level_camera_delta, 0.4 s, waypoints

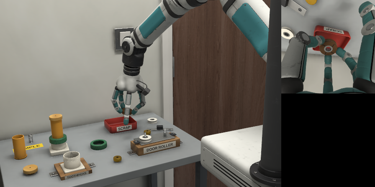R -64 413 1261, -14 98 17, -94 -19 30, 35, tips 0 -25 146, 89 -29 145, 15 21 147, -15 21 146, -91 -30 145. Base. Camera 499, -1 27 96, 100 3 0

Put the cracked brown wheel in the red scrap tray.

R481522520483488482485t500510495i500500500m494491496r506493496l500500500 B500500500
